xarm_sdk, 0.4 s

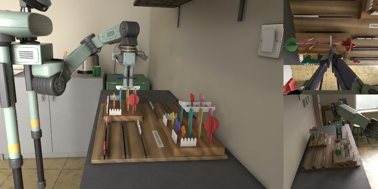R 581 -23 163, -1 0 -100, -1 -100 0, 3. Base. Camera 501 -1075 386, 13 96 -25, 99 -13 3
arm.set_servo_cartesian([581.3, -22.8, 163.2, -179.9, 0.3, -0.7])
arm.set_gripper_position(23)
base.move(0.0, 0.0, 0.0)

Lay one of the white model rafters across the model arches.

arm.set_servo_cartesian([581.4, -22.8, 162.2, -179.9, 0.3, -0.7])
arm.set_gripper_position(129)
base.move(-0.1, -0.2, 0.0)
